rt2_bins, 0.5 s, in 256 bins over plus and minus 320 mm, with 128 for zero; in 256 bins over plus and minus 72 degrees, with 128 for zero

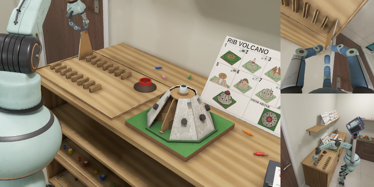R 557 458 982, 32 -3 -95, -1 100 -3, 27, tips 0 -22 147, 18 11 146, -18 11 146. Base. Camera -461 -985 1567, 62 62 -49, 71 -70 3

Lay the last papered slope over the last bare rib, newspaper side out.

0 128 128 118 129 128 128 232 128 132 128 126 126 128 130 126 128 128 128 128
